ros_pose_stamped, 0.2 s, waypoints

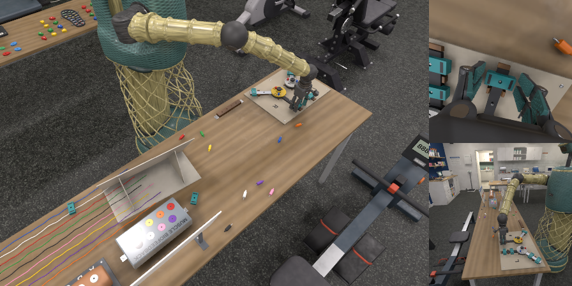R 864 171 32, 0 0 -100, -29 -96 0, 68. Base. Camera 1095 -1101 1232, -32 52 -79, 85 53 0
pose: {position: {x: 0.8640, y: 0.1707, z: 0.0320}, orientation: {x: -0.989, y: 0.149, z: 0.002, w: 0.002}}
gripper: {position: 0.0681}
base: {forward: 0.0000, left: 0.0000, turn_left: 0.000}

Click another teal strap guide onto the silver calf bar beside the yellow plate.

pose: {position: {x: 0.8639, y: 0.1704, z: 0.0422}, orientation: {x: -0.989, y: 0.149, z: 0.002, w: 0.002}}
